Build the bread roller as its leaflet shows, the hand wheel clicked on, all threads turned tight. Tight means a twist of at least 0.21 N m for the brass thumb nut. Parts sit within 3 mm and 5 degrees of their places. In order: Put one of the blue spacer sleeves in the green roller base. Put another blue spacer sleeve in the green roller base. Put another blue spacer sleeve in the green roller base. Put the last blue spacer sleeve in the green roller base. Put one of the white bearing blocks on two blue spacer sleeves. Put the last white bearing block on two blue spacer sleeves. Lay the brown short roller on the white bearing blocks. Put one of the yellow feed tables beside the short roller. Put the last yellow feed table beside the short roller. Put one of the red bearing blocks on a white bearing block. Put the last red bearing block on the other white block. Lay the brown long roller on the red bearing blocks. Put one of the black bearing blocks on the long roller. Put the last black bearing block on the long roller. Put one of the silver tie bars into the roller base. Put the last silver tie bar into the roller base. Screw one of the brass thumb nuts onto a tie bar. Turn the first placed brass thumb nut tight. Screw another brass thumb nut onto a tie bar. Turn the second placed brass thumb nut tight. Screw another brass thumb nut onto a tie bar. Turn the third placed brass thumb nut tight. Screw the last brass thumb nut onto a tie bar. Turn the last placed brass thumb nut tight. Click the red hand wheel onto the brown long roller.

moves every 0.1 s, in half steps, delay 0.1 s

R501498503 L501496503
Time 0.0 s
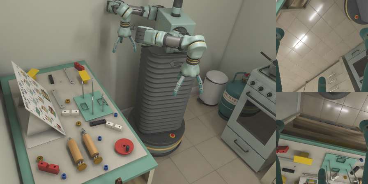C539 R494694600500600500524500403142t500418647i571541647m429541647e472652664 L577680483500600500475500597142t500582647i571459647m429459647e522634524

L503496504
L504494505501498498500
L507490508500496496500
L512484511501492489500
L514478516501488485500
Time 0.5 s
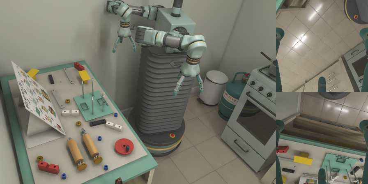C539 R494695600500600500524500403142t500418647i571541647m429541647e472652664 L577679484502600501474500596142t500582647i571459647m429459647e522634524

L519470521503484481500e487524503
L521462524502480479500e485528503
L523456530502476474500e486532502
L521450533500472469500e481536506
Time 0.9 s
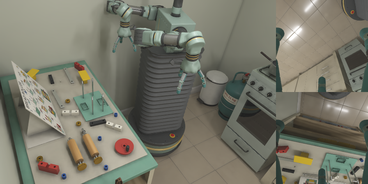C539 R494694600500600500524500403142t500418647i571541647m429541647e472652664 L581673488516599503462503592142t500582647i571459647m429459647e520638525

L517442540500468464500e477542510
L514434548498464461500e477546510
R503498504 L508428554495460457500e477552510
L501422559491456452500e475556514
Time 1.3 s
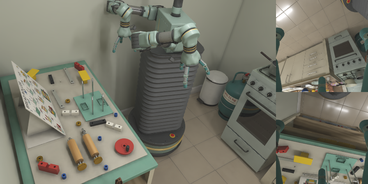C539 R494695600500600500525500403142t500418647i571541647m429541647e472652664 L584664494534594507447513584142t500582647i571459647m429459647e516645526

L488418566485452450500e477558515
L478416574480448447500e475566518
L462418582473446443500e476570519
L447422590468444441500e477576522
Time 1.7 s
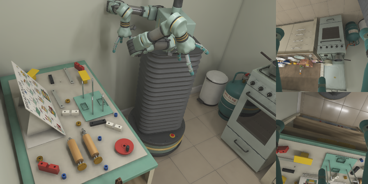C539 R494695600500600500525500403142t500418647i571541647m429541647e472652664 L582649506559580513433539563142t500582647i571459647m429459647e512656529

L432428597460442439500e479578523
L418438606452442437500e483580525
L405452615444442435500e485584528
L394470623436444433500e489588530
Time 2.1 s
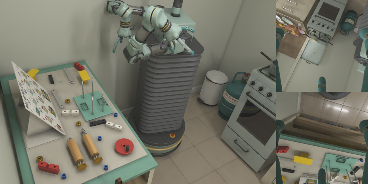C539 R494695600500600500525500403142t500418647i571541647m429541647e472652664 L567636526582553521444581518142t500582647i571459647m429459647e509670532

L386490630427448433500e495592531
L383512635420452432500e500594530
L389514632425446436500e511572510
L405496613443426450500e526524466
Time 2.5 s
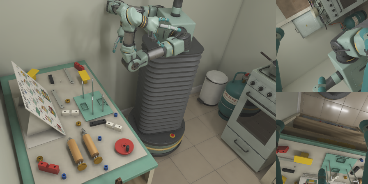C539 R494695600500600500525500403142t500418647i571541647m429541647e472652664 L548635546591530528479593470142t500582647i571459647m429459647e509686536

L414470584464404470500e547472418
L412456549477388488500e563436391
L406456521483384507500e575416386
L420470519487410538500e572412404
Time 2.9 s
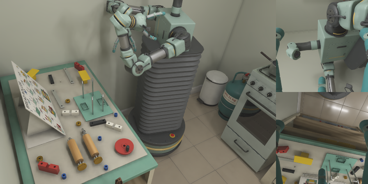C539 R494695600500600500525500403142t500418647i571541647m429541647e472652664 L530630561568524569522583449142t500582647i571459647m429459647e519678521

L452486536492454568500e551412436
L483500554489496587500e533420463
L501508564487520590500e522428480
L506514557485530587500e523430482
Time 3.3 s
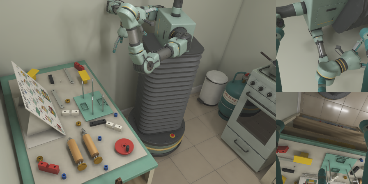C539 R495694600500600500525500403142t500418647i571541647m429541647e472651664 L520630568534548581501586448142t500582647i571459647m429459647e526664512

L507522547484538584500e524440483
L508522538482542578500e522436489
L507526531480546573500e524444488
L504530527479548568500e526448489
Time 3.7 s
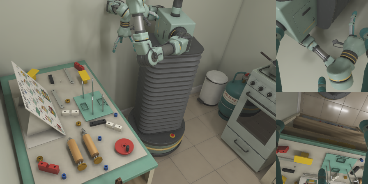C539 R494694600500600500524500403142t500418647i571541647m429541647e472651664 L521635575521571567448567446142t500582647i571459647m429459647e530653510

L502530522478550565500e525452490
L502530517476552560500e527452491
L503528511475552552500e526454493
L502528505475552548500e529458492
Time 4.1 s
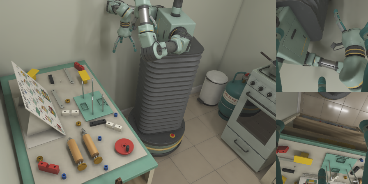C539 R494695600500600500525500403142t500418647i571541647m429541647e472652664 L520641578509586551414532461142t500582647i571459647m429459647e534644509

L500530500475550543500e526464493
L492538494473546535500e527470491
L477548484471532526500e522478493
L461560475471514512500
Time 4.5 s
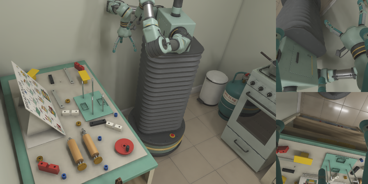C539 R494694600500600500525500403142t500418647i571541647m429541647e472652664 L519648577499594535401504487142t500582647i571459647m429459647e539638508

L452566466471496503500
L452568462474486498500
L459564461475484496500
L467558463478486495500
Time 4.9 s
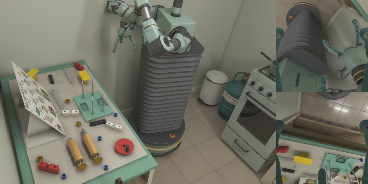C539 R494695600500600500525500403142t500418647i571541647m429541647e472652664 L510660570497598519401500485142t500582647i571459647m429459647e540639506

L475552465479488496500
L480544469483490498500
L484538474485492499500
L489530478488494498500
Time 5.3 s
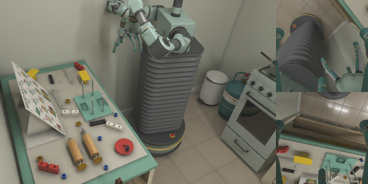C539 R494695600500600500525500403142t500418647i571541647m429541647e472652664 L506670563499600507402501478142t500582647i571459647m429459647e541640506

L493524483489496499500
L495516488
L498508495496498500500
hold
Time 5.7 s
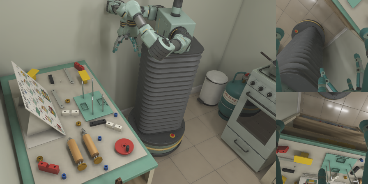C539 R494695600500600500525500403142t500418647i571541647m429541647e472652664 L504674559500600501403500476142t500582647i571459647m429459647e541640505

hold
hold
L501498503
hold
B502505499
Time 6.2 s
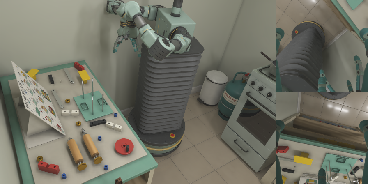C539 R494695600500600500525500403142t500418647i571541647m429541647e472652664 L504674559500600500403500475142t500582647i571459647m429459647e541640505

B504513498
B507522497
B510530496
B513539495
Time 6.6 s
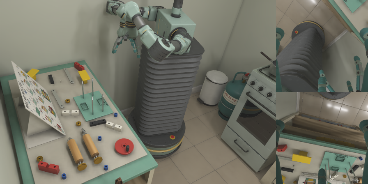C539 R494694593500600500524499403142t500418647i571541647m429541647e472652656 L502674552500600500403500476142t500582647i571459647m429459647e540640497

B516546494
B518551493
B519556492
B520560491
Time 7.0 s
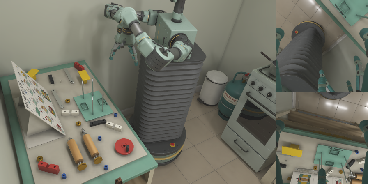C539 R490695568500600500521500402142t500418647i571541647m429541647e470652636 L498675527500600500402500478142t500582647i571459647m429459647e535640475

B521562491
B521563492
B521562492
B521560492
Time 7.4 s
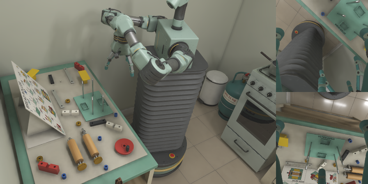C539 R487695545500600500519500402142t500418647i571541647m429541647e468652611 L494675503500600500402500481142t500582647i571459647m429459647e529640448

B520557492
B518553492
B515547493
B513540495
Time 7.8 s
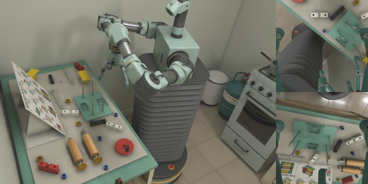C539 R482695523500600500517500401142t500418647i571541647m429541647e466652590 L489675481500600501401500483142t500582647i571459647m429459647e522640426

B511532496
B508524497
B505515498
hold
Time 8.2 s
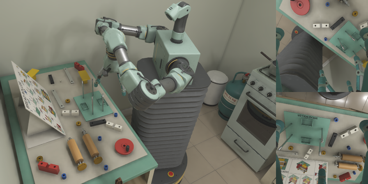C539 R481695513500600500516500401142t500418647i571541647m429541647e464652580 L486675471500600501401500484142t500582647i571459647m429459647e519640415

hold
hold
L500506500500502500500t500492500i493504500m507504500 B500501500
L497518489500504500500t500488500i489506500m511506500
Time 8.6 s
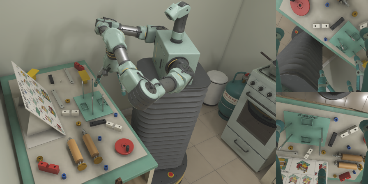C539 R481694514500600500516500401142t500418647i571541647m429541647e464652579 L486674472500600500401500484142t500580647i569460647m431460647e519640415

L497526485500504500500t500489500i490506500m510506500
L497526489500506500500t500492500i491505500m509505500
L494528495500506500500t500494500i490506500m510506500
L493532496500508500500t500495500i490506500m510506500
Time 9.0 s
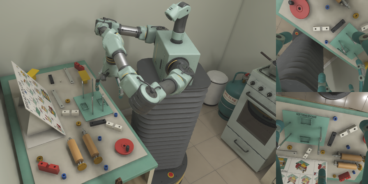C539 R481695512500600500516500401142t500418647i571541647m429541647e464652579 L485680469500600500401500488114t500566647i556468647m444468647e520644413

L492538494499508502500t500494500i491505500m509505500
L490544488499510502500t500493500i490506500m510506500
L491546486500510500500t500492500i490506500m510506500
L489546486500510500500t500492500i490506500m510506500
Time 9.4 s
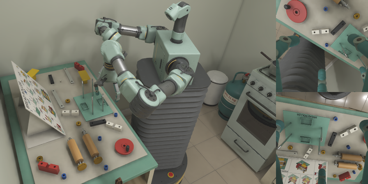C539 R481695513500600500516500401142t500418647i571541647m429541647e464652579 L483688467500600500400500493090t500558647i544475647m456475647e521648411

L490546488500510500500t500492500i490506500m510506500
L490548488499512502500t500491500i490506500m510506500
L490548488499512502500t500492500i489506500m511506500
L489548487500510500500t500489500i489506500m511506500
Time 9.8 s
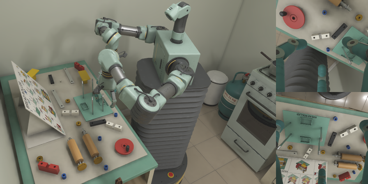C539 R481695513500600500516500401142t500418647i571541647m429541647e464652579 L481698464500600500400500501061t500546647i530483647m470483647e522653409

L489546487500510500500t500488500i489506500m511506500
L489548486500510500500t500487500i495503500m505503500
L491548486499512502500t500487499i496503499m504503499
L489548486499510502500t500493499
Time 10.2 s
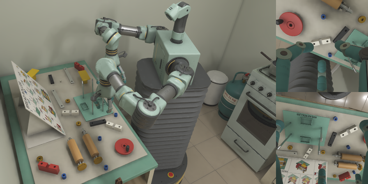C539 R481695512500600500516500401142t500418647i571541647m429541647e464652579 L479706461500600500400500507040t500532647i523487647m477487647e523658408

L490548488499510502500t500497499i492504498m508504498
L489548487500510500500t500497500i499500500m501500500
L489548487500512500500t500496500
L489546487500512500500
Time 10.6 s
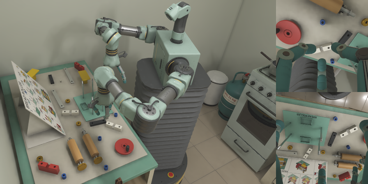C539 R481695513500600500516500401142t500418647i571541647m429541647e464652579 L476715458500600500401500513032t500527646i520489646m480489646e524663407

L490546488499510502500t500498499i497502499m503502499
L491548486499510502500t500494498i490506496m510506496
L491546486499510502500t500499500i498501499m502501499
L490546488500510500500t500500501i504498501m496498501
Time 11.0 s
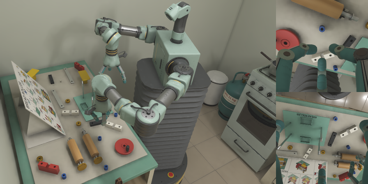C539 R481695513500600500516500401142t500418647i571541647m429541647e464652579 L474724456500600500402500520021t500522645i514492644m486492644e525667407

L491544491500508500500
L493544492500508500500t500501501m496498502
L495540493i502499501
L497536494500506500500
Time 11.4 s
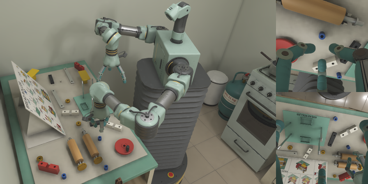C539 R481695513500600500516500401142t500418647i571541647m429541647e464652579 L472733453500600500403500525031t500524647i521488646m479488647e525671407

L497528496
L500522500
L501518503
L501518503
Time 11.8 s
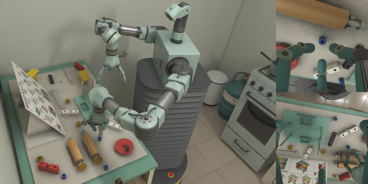C539 R481695513500600500516500401142t500418647i571541647m429541647e464652579 L472738453500600500404500527032t500524647i521488647m479488647e525674407

hold
L502504501
hold
hold
hold
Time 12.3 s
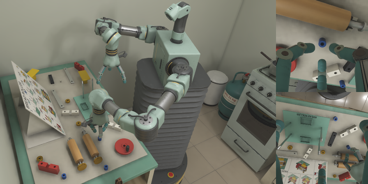C539 R481695513500600500516500401142t500418647i571541647m429541647e464652579 L472740453500600500404500527032t500524647i521488647m479488647e525675407

hold
hold
L503494504
L502494505
L502494505
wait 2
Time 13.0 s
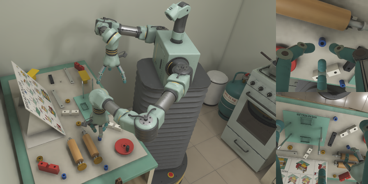C539 R481695513500600500516500401142t500418647i571541647m429541647e464652579 L472739453500600500404500526032t500524647i521488647m479488647e525675407

L503512504
L503530504497502501500
L503546504
L503552504
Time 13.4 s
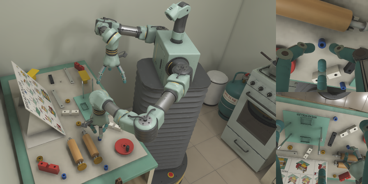C539 R481695513500600500516500401142t500418647i571541647m429541647e464652579 L472745453500600499404500527032t500524647i521488647m479488647e525677407

L501546503
L504536502
L504518502
hold
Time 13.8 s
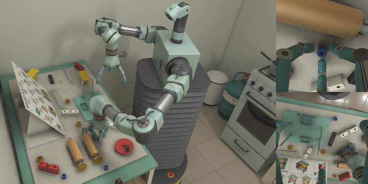C539 R481695512500600500516500401142t500418647i571541647m429541647e464652579 L472751453500600499404500527032t500524647i521488647m479488647e525681408

hold
hold
Lt500495500i496502500m505503500
hold
Lt500495500i496502500m505503500
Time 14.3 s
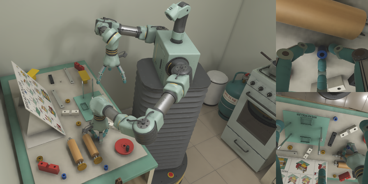C539 R481695513500600500516500401142t500418647i571541647m429541647e464652579 L472751453500600499404500527025t500520647i518489647m482490647e525681408

L501498503t500495500i496502500m505503500
Lt500495500i496503500m505503500
Lt500495500i496503500m505503500
Lt500499499i499501499m502501499
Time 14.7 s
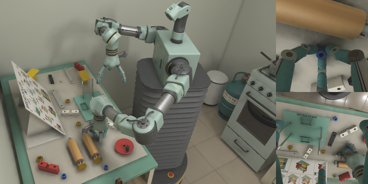C539 R481695513500600500516500401142t500418647i571541647m429541647e464652579 L472751453500600499404500527016t500516647i515491647m487492648e525681408

Lt500495497i493504496m508504495
L502498501t500490494i487507492m514508491
Lt500487494i483509491m517510490
Li484509491m516509491
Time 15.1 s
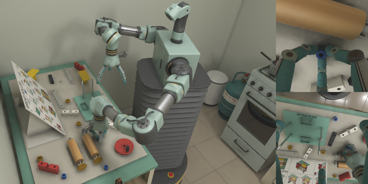C539 R481695513500600500516500401142t500418647i571541647m429541647e464652579 L472752453500600499404500527013t500514646i514492646m488494646e525681408

hold
Lm516507491
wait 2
R499496524 L501476503
R492494550 L500454504500498500500
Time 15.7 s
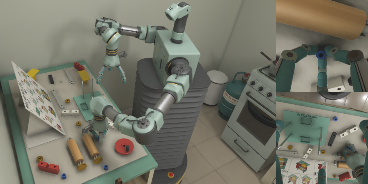C539 R481695513500600500516500401142t500418647i571541647m429541647e464652580 L472751453500600499404500527013t500514646i514492646m488494646e525681408

R485492582 L496430516500492500500
R480492604 L493418530500484500500
R477490619 L485410551500472500500
R476490625 L479408568498462499500
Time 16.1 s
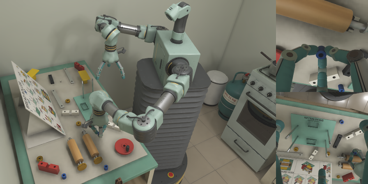C539 R477694527500600500516500401142t500418647i571541647m429541647e463651597 L471740456500600499402500521013t500514646i514492646m488494646e522675409

R476490625 L476410582499456497500
R476490625 L472414589499454497500
R477490623 L471422595499454497500
R479488624 L469430599498454499500
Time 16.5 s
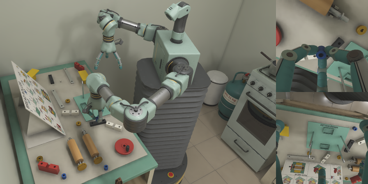C539 R472692549500600499516499401142t500418647i571541647m429541647e468651620 L466724470501600499400501494013t500514646i514492646m488494646e509669419

R479490624 L469436603498454499500i485510491m517506491
R477490623 L467440602498454499500
R477490623 L469442599500456500500
R476488620 L472450589500460500500
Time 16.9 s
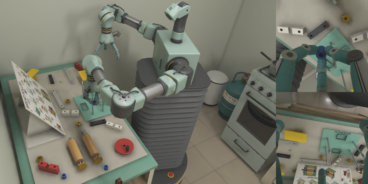C539 R467691574500600500516499401142t500418647i571541647m429541647e478650641 L459712491502600498407502463013t500514646i514492646m488493646e496664433

R478488617 L482478561500472500500
R478490608 L492508532
R485492587 L499520506
R489494560
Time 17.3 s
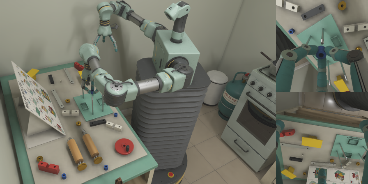C539 R463689592500600499516499401142t500418647i571541647m429541647e490649656 L456710499503600498413502452013t500514646i514492646m488493646e491664441

R495494531
hold
L503498499
hold
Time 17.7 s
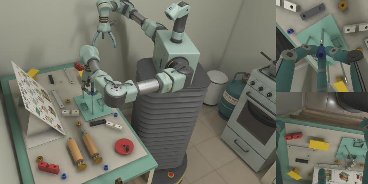C539 R461689598500600500516500401142t500418647i571541647m429541647e493649659 L456711499503600499412502452013t500514646i514492646m488493646e492664440

L503498499500498500500
hold
hold
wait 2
R504496497 L504498497
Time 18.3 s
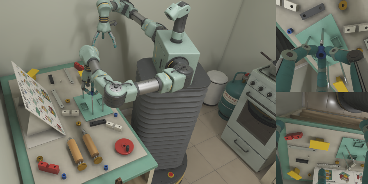C539 R461689598500600500516500401142t500418647i571541647m429541647e493649659 L456711499503600499413502451013t500514646i514492646m488493646e491664441

R505494496 L505498496
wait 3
R503498499
hold
L501500498
L502504496499500502500
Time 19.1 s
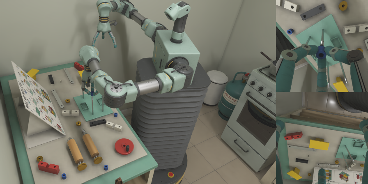C539 R462689598500600500516500401142t500418647i571541647m429541647e492649658 L456712498503600499413502451013t500514646i514492646m488493646e492664440

L502508496498500504500
L503510495497500505500
L504512497
L504512497
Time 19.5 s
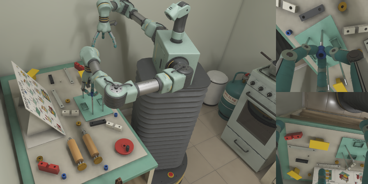C539 R462689598500600500516500401142t500418647i571541647m429541647e492649658 L456714498501600497413499451013t500514646i514492646m488493646e492665440

L504512497
L502512496
L501512498e498518504
L503512499
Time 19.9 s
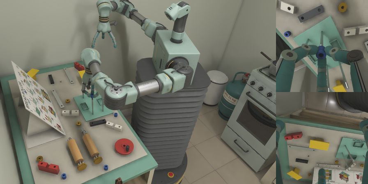C539 R462689598500600500516500401142t500418647i571541647m429541647e492649658 L456716498500600497413499451013t500514646i514492646m488493646e492667440

L503512499
L503510499
L503510499
L504512497
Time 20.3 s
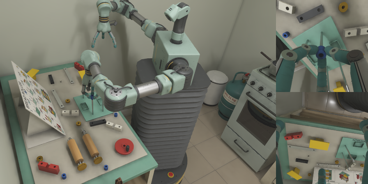C539 R462689598500600500516500401142t500418647i571541647m429541647e492649658 L456718498500600497413499451013t500514646i514492646m488493646e492670440

L504512497
L504512497
L503508499
hold
